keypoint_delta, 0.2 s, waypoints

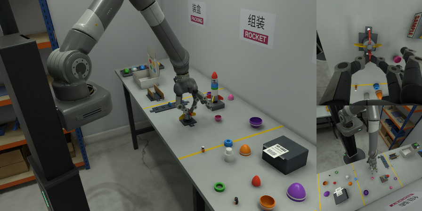R 91 658 1205, 11 99 4, 92 -12 36, 0, tips 0 -10 175, 30 95 176, 0 9 177, -30 95 176. Camera 742, -4 46 89, 100 10 0

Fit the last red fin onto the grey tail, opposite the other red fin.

R500504500t500527483i500500500m500457470r500500500
